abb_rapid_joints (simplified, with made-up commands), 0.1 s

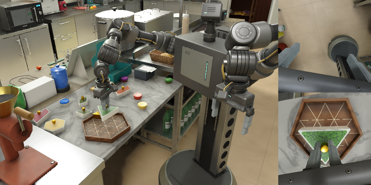R joints 114 10 -119 76 -71 29 -143, 604 -139 140, -1 0 -100, 89 46 -1, 17. L joints -15 139 24 109 -73 44 133, 420 440 313, 0 0 -100, 0 -100 0, 110. Torso joints 664. Base. Camera 1021 830 789, -47 -74 -48, -84 55 -2
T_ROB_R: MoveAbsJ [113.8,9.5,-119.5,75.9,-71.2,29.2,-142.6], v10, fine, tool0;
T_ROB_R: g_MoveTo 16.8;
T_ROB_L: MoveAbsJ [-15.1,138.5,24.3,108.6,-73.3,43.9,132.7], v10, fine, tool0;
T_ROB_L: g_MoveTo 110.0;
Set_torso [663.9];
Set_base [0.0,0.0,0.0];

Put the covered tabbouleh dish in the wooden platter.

T_ROB_R: MoveAbsJ [111.9,4.4,-126.7,59.1,-70.7,36.3,-153.5], v800, fine, tool0;
T_ROB_R: g_MoveTo 0.4;
T_ROB_L: MoveAbsJ [-15.1,138.5,24.3,108.6,-73.3,43.9,132.6], v10, fine, tool0;
Set_base [-0.2,0.0,0.0];
